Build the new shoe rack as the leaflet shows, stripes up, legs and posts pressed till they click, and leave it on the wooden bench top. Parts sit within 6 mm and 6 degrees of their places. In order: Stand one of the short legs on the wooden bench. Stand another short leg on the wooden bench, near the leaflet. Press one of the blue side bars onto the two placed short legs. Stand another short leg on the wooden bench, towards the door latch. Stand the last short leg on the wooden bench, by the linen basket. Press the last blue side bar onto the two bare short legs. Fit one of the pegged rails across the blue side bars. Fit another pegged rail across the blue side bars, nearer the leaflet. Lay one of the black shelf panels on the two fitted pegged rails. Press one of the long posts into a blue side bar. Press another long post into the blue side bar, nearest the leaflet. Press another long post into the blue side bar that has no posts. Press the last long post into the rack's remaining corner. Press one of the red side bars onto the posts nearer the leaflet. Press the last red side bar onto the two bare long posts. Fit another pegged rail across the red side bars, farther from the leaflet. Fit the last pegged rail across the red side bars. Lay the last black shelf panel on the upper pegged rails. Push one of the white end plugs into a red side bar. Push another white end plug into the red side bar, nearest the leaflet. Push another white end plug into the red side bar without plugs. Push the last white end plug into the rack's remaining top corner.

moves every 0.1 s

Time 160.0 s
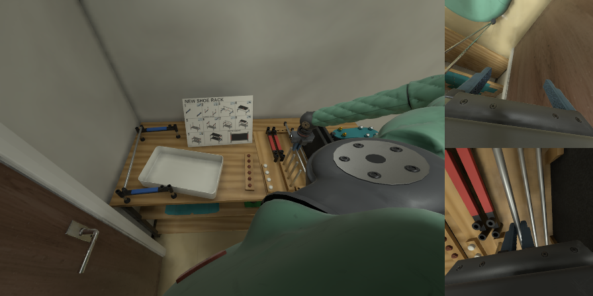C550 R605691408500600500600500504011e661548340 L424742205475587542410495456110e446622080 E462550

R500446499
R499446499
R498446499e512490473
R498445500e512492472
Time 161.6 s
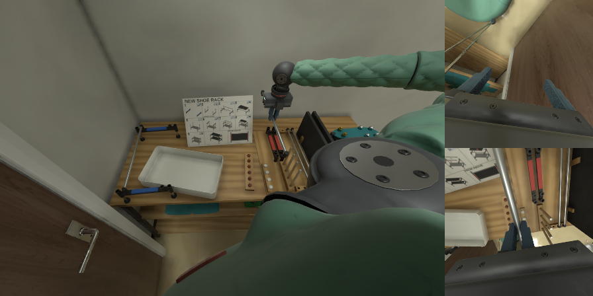C550 R556635405500600500600500506011e660547341 L424742205474587542410495456110e446622080 E462550

R446499496500499500500
R447498497
R446498497
R446498496
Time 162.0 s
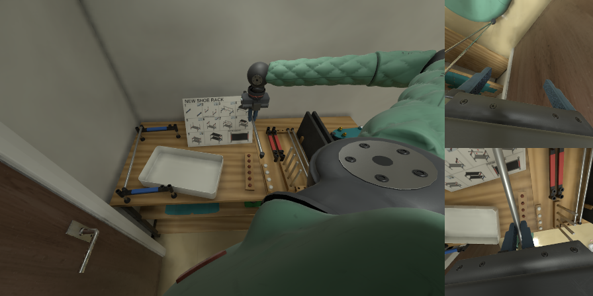C550 R532635404501600500600499507011e648553359 L425742205475587542410495456110e447622080 E462550

R447499496500499501500e465512538
R446499496
R446497496500499500500
R448498495
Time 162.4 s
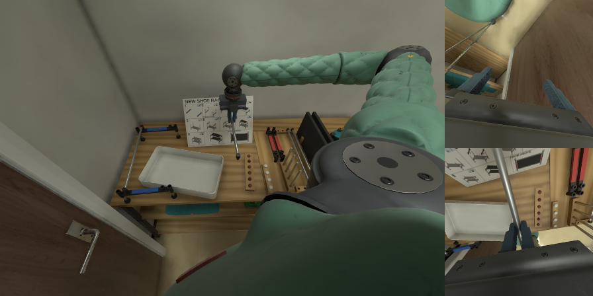C550 R509636403500600499600500508011e631559375 L425743205475587542410495456110e447622080 E462550

R447498496
R447498495
R446498495500499501500
R446498496e449507527
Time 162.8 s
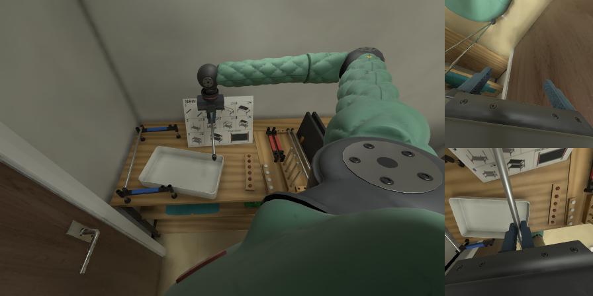C550 R485636402500600499600500509011e612565388 L425743205475587542410495456110e448622079 E462550

R446498496500499500500e448507525
R448498496e449510521
R447499495e448509519
R447499495e447508517
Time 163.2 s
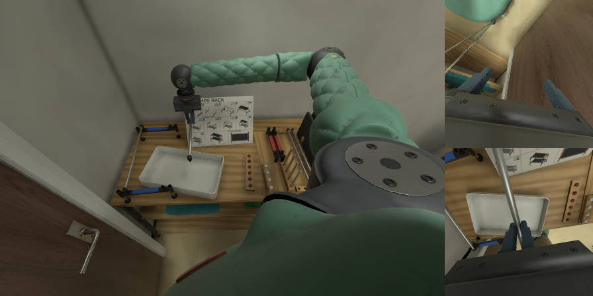C550 R462636400501600498600500509011e589568398 L426743205475587542410495456110e448622079 E462550

R448498496500499500500e449508514
R448502496e446507512
R449508495
R452517496
